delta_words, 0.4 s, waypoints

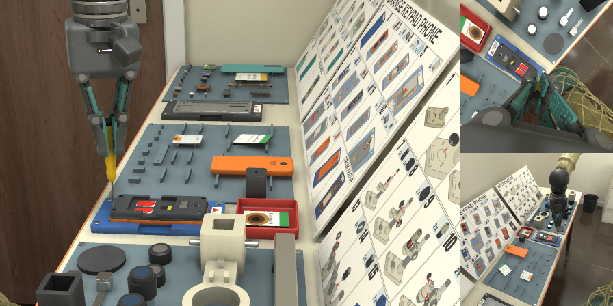R -154 276 702, -2 100 0, -95 -2 -30, 6. Base. Camera 404, 0 39 92, 100 0 0

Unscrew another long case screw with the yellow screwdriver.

R left 1 up 1 cw 15 close 6 B500500500
